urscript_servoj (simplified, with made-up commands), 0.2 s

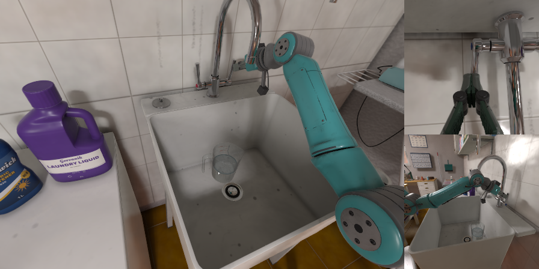R joints 41 38 79 16 -60 -16, 992 -534 958, 77 -37 -52, 43 90 0, 0. Camera 706 86 1222, 41 -62 -67, -80 -60 6
servoj([0.7203, 0.6700, 1.3723, 0.2730, -1.0452, -0.2809])
rq_move(255)

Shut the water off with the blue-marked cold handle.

servoj([0.7148, 0.6908, 1.3311, 0.2733, -1.0067, -0.2840])
